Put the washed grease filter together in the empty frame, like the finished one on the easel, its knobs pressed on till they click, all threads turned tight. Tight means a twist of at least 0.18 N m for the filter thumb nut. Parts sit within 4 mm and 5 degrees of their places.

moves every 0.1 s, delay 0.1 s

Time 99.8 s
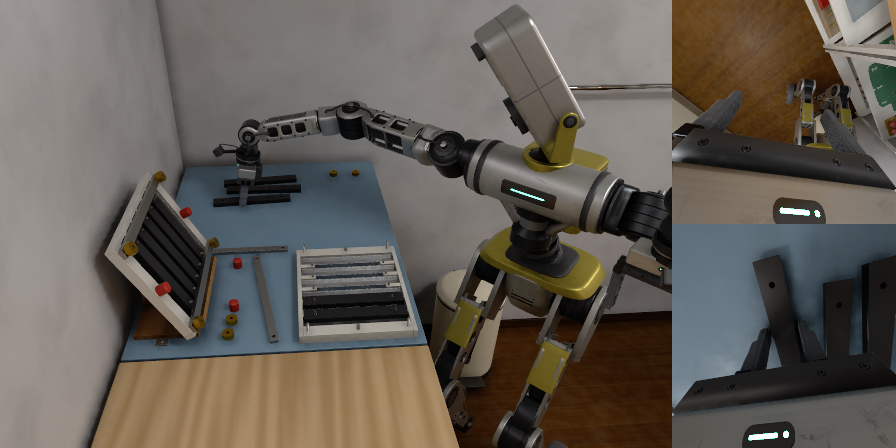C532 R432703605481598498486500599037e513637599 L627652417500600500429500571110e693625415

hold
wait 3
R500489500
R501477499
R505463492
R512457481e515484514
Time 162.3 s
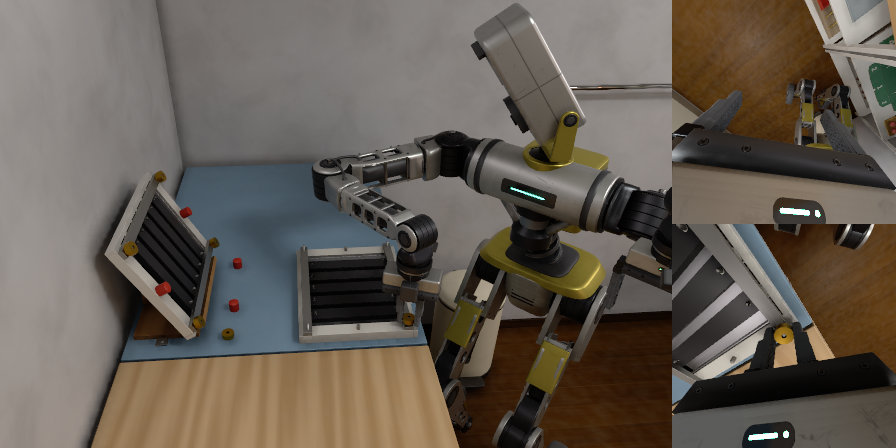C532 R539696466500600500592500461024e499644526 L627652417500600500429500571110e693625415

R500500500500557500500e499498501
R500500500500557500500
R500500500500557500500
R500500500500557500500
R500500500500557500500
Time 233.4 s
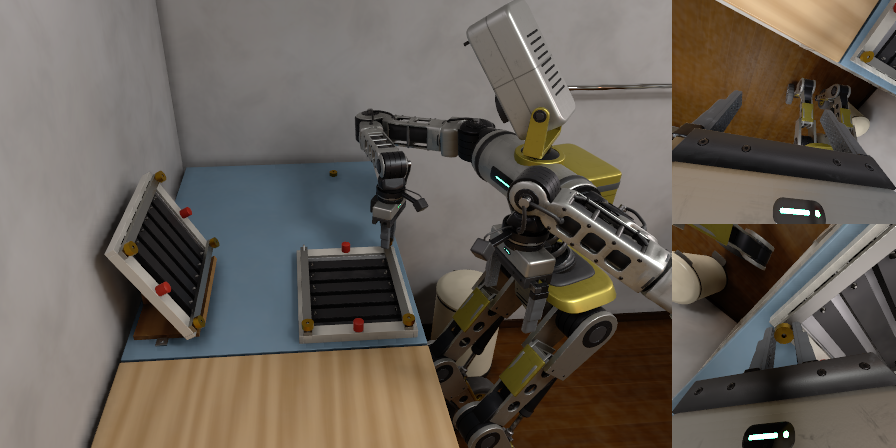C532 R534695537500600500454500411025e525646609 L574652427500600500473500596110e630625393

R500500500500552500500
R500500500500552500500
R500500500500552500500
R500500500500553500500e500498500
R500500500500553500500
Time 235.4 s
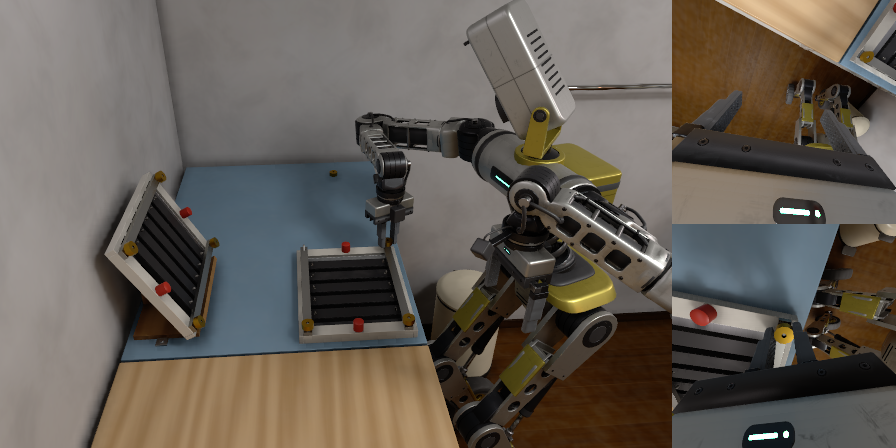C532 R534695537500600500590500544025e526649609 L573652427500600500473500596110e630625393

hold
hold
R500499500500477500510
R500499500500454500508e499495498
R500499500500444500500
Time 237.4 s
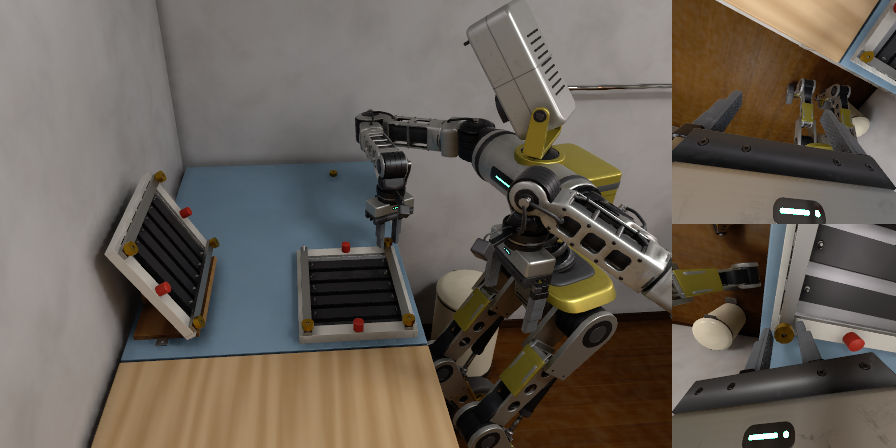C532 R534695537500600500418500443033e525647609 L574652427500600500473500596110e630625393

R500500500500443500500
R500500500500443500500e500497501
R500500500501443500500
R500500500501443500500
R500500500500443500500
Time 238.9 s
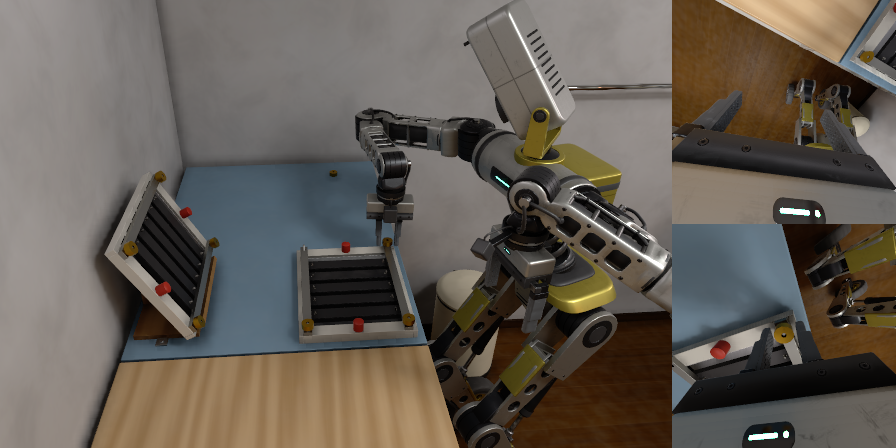C532 R534695537500600500600500496033e525646609 L574652427500600500473500596110e630625393

R500500500500546500500
R500500500500556500500
R500500500500557500500e500500499
R500500500500557500492
R500500500500557500500
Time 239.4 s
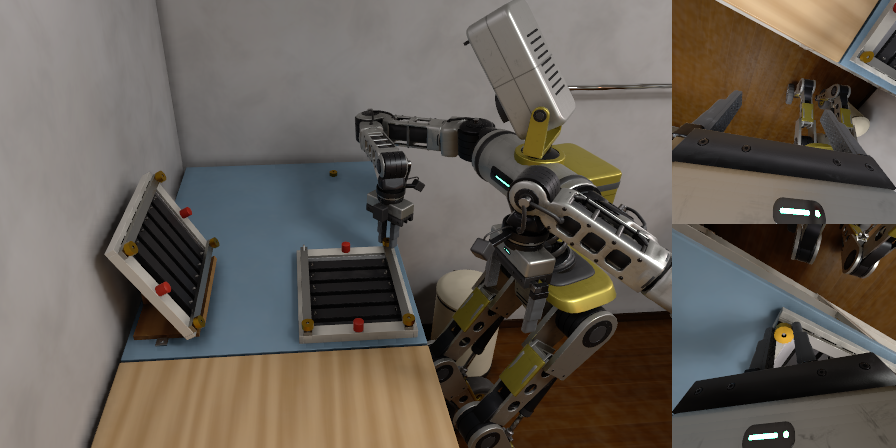C532 R534695537500600500563500422024e525646609 L573652427500600500473500596110e630625393

R500500500500557500500e499498500
R500500500500557500500
R500500500500557500500
R500500500500557500500
R500500500500557500500
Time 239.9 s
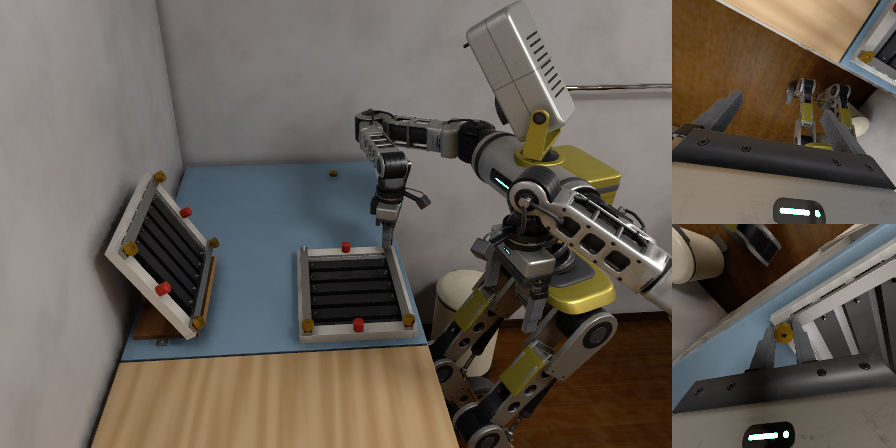C532 R534695537500600500465500406024e525646609 L574652427500600500473500596110e630626393

R500500500500557500500
R500500500500556500500
R500500500500556500500
R500500500500557500500e501499502
R500500500500557500500
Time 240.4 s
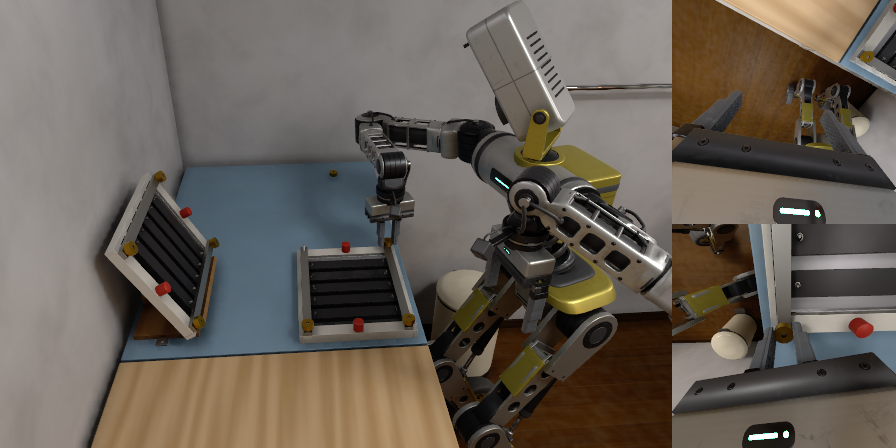C532 R534695537500600500402500483024e525648609 L574652427500600500473500596110e630626393

R500500500500557500500
R500500500500557500500
R500500500500557501500e499498499
R500500500500557501500
R500500500500557500500
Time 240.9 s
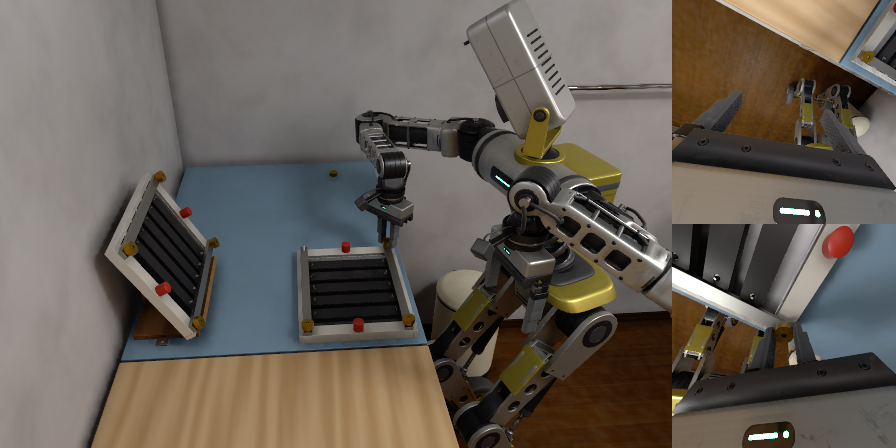C532 R534695537500600500436500576024e525648609 L574652427500600500473500596110e630625393

R500500500500557500500
R500500500500557500500
R500500500500557500500
R500500500500557500500
R500500500500557500500e500499500
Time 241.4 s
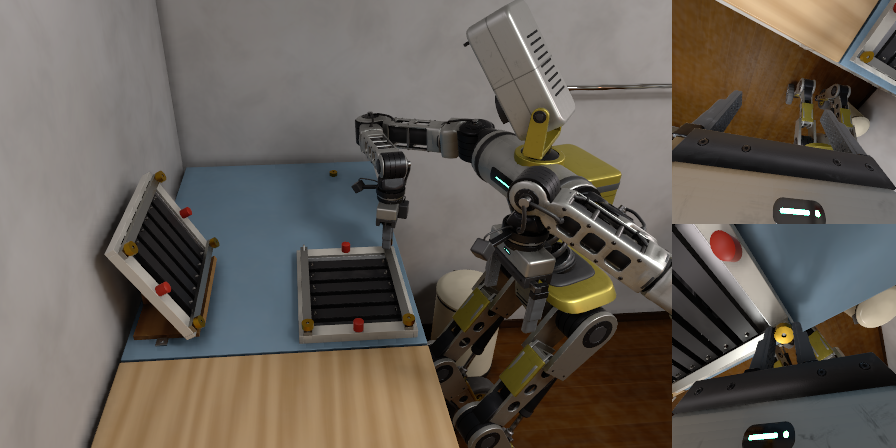C532 R534695537500600500534500594024e525649609 L573652427500600500473500596110e630626393

R500500500500557500500
R500501500500553500500
R500500500500533500500
R500500500500513500500
hold
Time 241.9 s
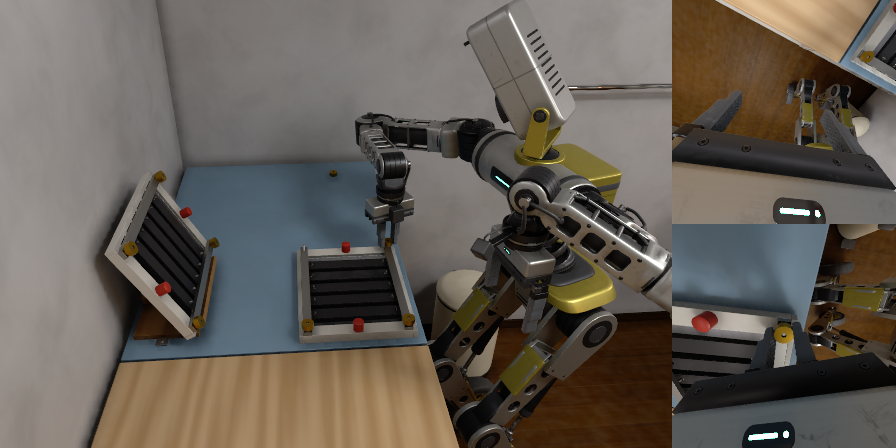C532 R534695537500600500592500540024e525649609 L574652427500600500473500596110e630625393

hold
R500500500500476500510
R500500500500453500509
R500500500500444500500e500498501
R500500500500443500500
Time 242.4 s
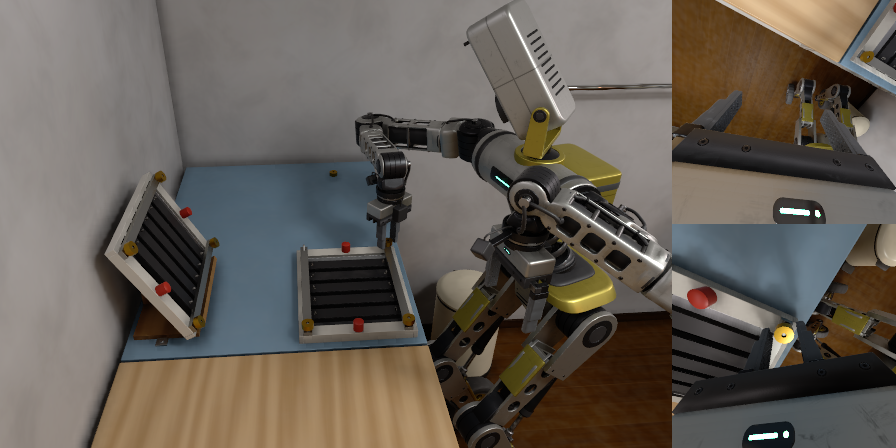C532 R534695537500600500567500574033e525649609 L574652427500600500473500596110e630625393

R500500500500443500500
R500501500500443500500
R500500500500443500500e500498500
R500500500500443500500
R500500500500443500500
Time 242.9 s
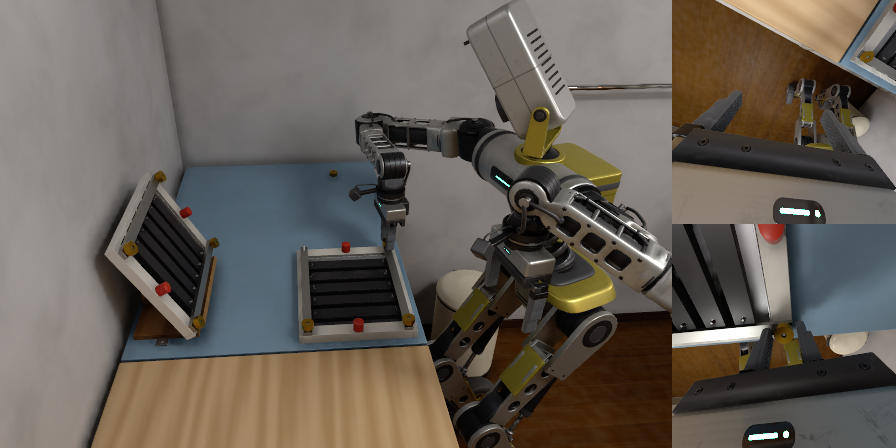C532 R534695537500600500469500595033e525648609 L573652427500600500473500596110e630625393

R500500500500443500500
R500500500500443500500e499495499
R500500500500444500500
R500500500500444500500
R500499500500443500500
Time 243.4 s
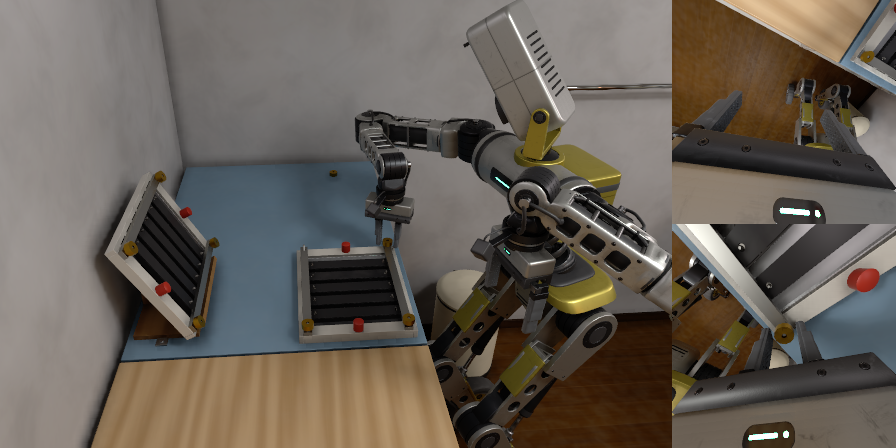C532 R534695537500600500402500522033e525647609 L574652427500600500473500596110e630626393

R500500500500443500500
R500500500500443500500
R500500500500443500500
R500500500500443500500e500495500
R500500500500443500500
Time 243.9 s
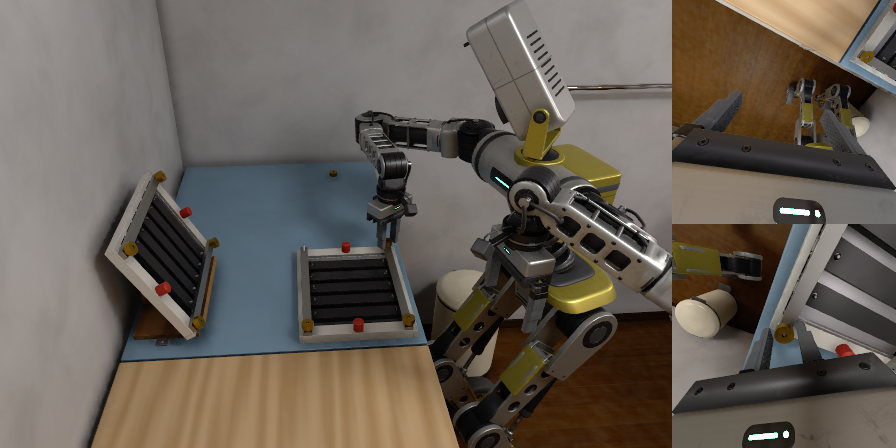C532 R534695537500600500432500427033e525647609 L574652427500600500473500596110e630626393

R500500500500443500500
R500500500500443499500
R500500500500443500500
R500500500500444500500
R500500500500443500500
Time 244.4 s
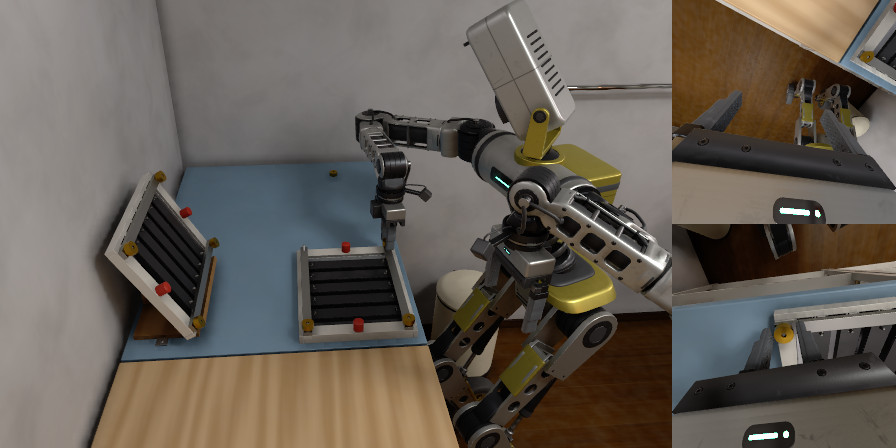C532 R534695537500600499529500404033e525646609 L574652427500600500473500596110e630626393

R500500500501443500500e499498500
R500500500500443500500
R500500500500443500500
R500501500500447500500
R500500500500466500500
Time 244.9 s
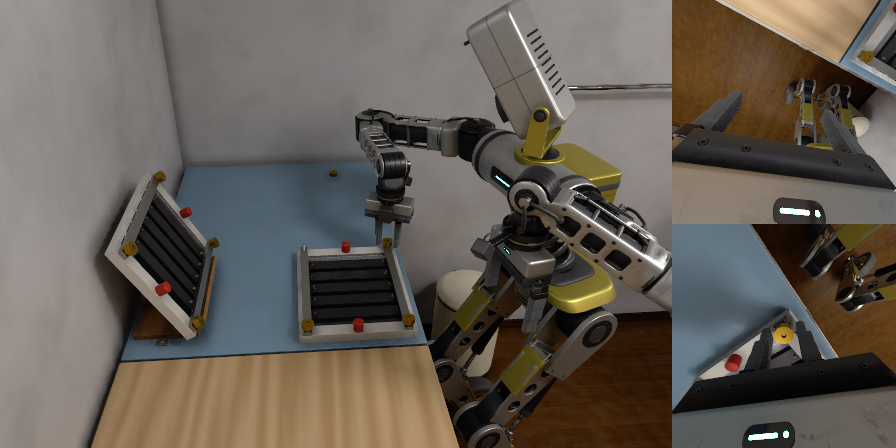C532 R534695537500600500597500477033e525646609 L574652427500600500473500596110e630625393

hold
hold
hold
R500500500500523500485e500498500
R500500500500546500500
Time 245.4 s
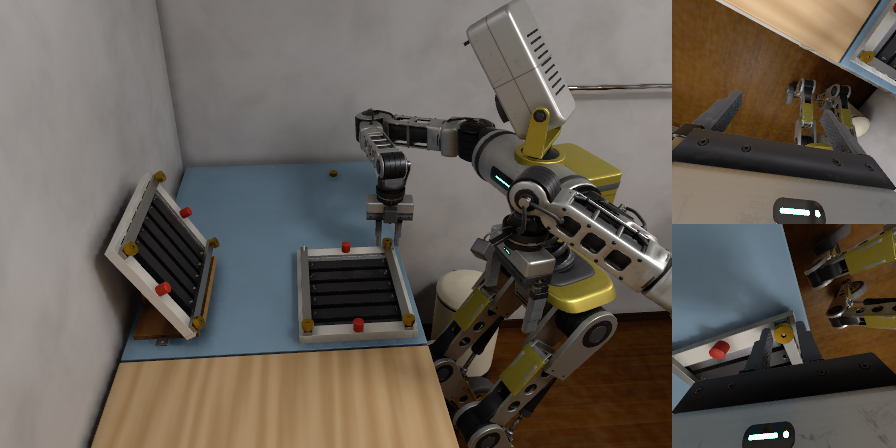C532 R534695537500600500600500493033e525646609 L574652427500600500473500596110e630625393

R500500500500556500500
R500500500500557500500
R500500500500557500492e500500499
R500500500500557500500
R500500500500557500500
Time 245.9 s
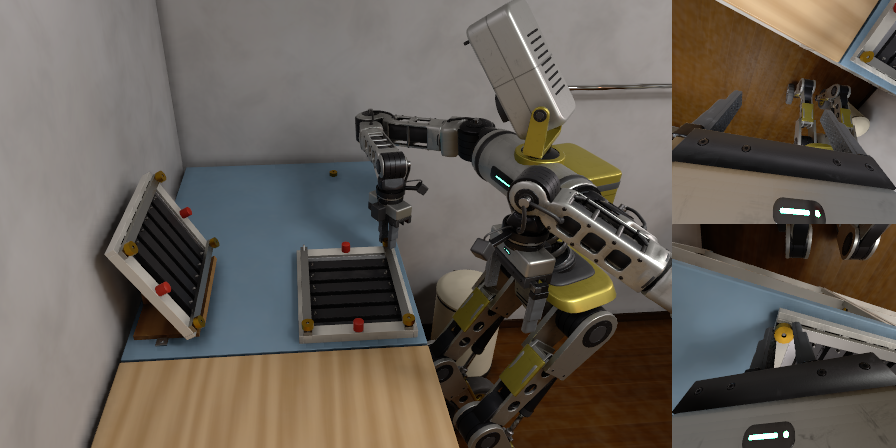C532 R534695537500600500547500411024e525647609 L574652427500600500473500596110e630625393

R500500500500557500500
R500500500500557500500e500500499
R500500500500557500500
R500500500500557500500
R500500500500557500500e500500499
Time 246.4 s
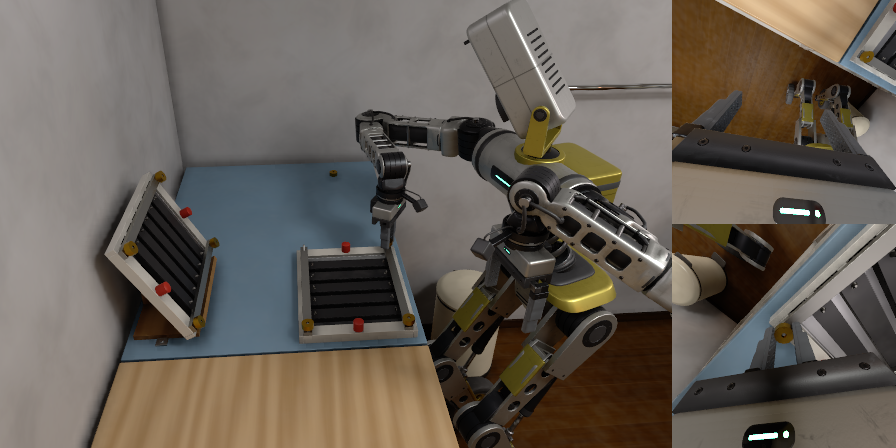C532 R534695537500600500447500415024e525647609 L574652427500600500473500596110e630625393

R500500500500557500500
R500501500500557500500
R500501500500557500500
R500501500500557500500e499498500
R500501500500557500500
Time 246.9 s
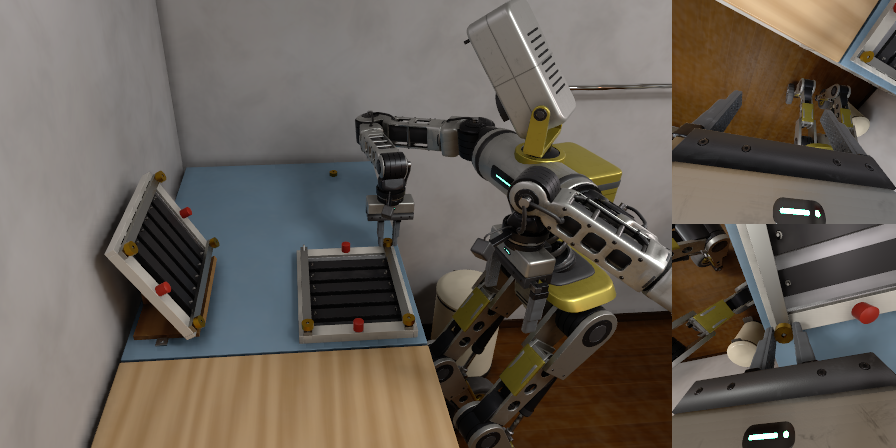C532 R534696537500600500400500503024e526648609 L574652427500600500473500596110e631625393

R500501500500557500500
R500501500500557500500
R500501500500557500500
R500501500500557500500
R500501500500557500500
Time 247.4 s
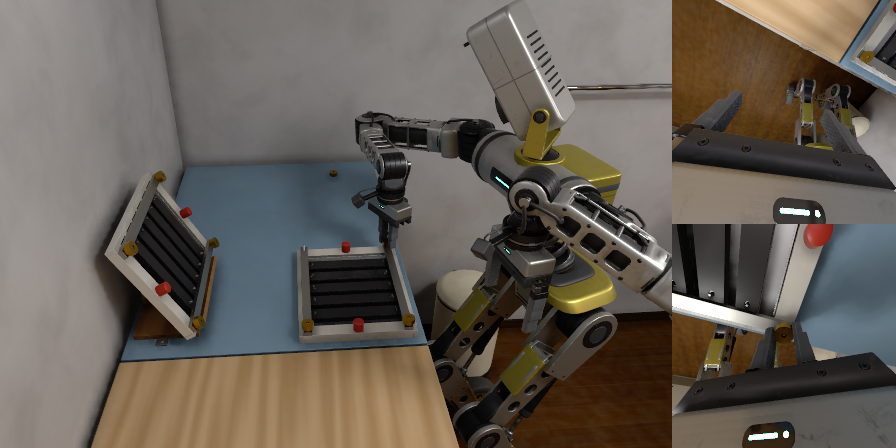C532 R534696537500600500453500588024e525648609 L574652427500600500473500596110e630626393

R500501500500557500500e500498499
R500501500500557500500
R500501500500557500500
R500501500500557500500
R500501500500557500500
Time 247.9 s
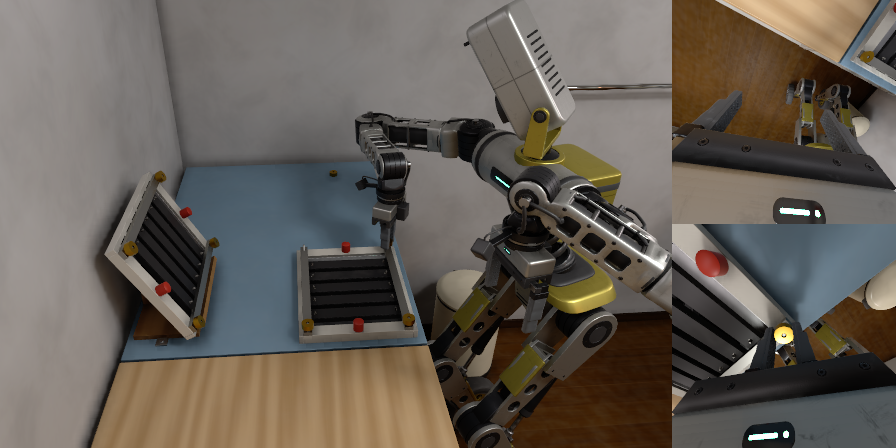C532 R534696537500600500552500585024e525648609 L574652427500600500473500596110e630626393

R500501500500553500500
R500501500500534500500
R500501500500513500500
hold
hold
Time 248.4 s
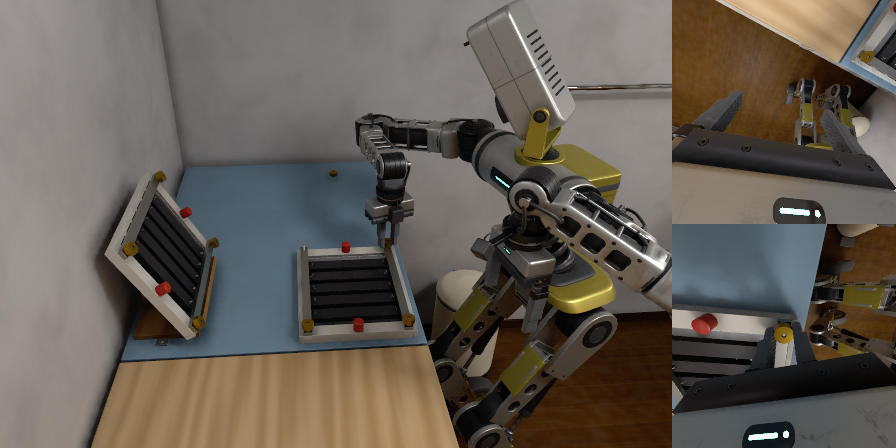C532 R534696537500600500592500539024e526649609 L574652427500600500473500596110e630626393

R500501500500477500510
R500501500500454500509
R500500500500444500500e500497500
R500499500500444500500
R500500500500444500500
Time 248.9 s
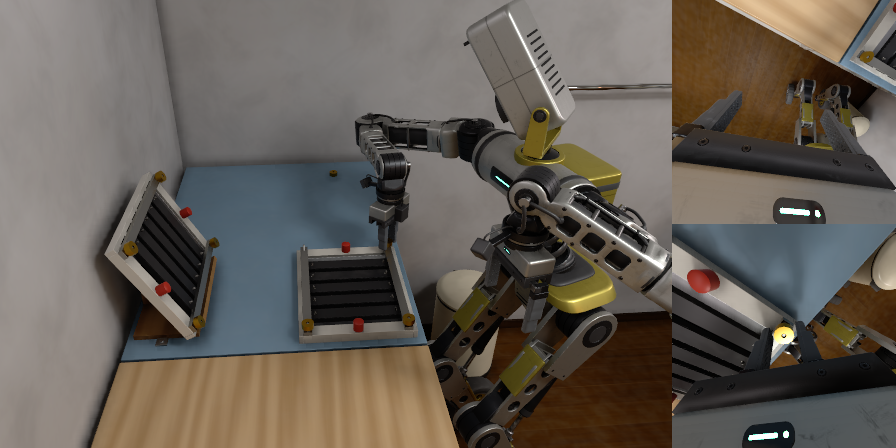C532 R534696537500600500551500586033e525649609 L573652427500600500473500596110e630625393

R500501500500444500500
R500500500500444500500
R500500500500444500500e499496500
R500500500500444500500
R500499500500445500500
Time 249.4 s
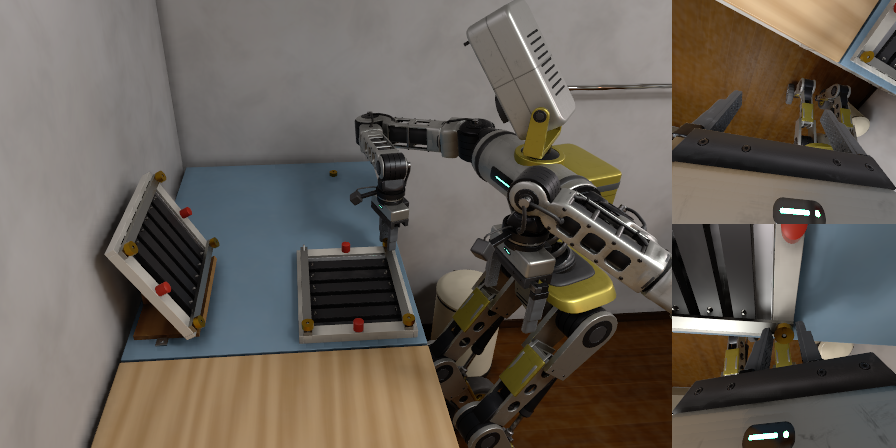C532 R534696537500600500453500588033e525648608 L574652427500600500473500596110e630626393

R500499500499445500500
R500500500500444500500
R500501500500444500500e500496499
R500500500500444500500
R500500500500444500500
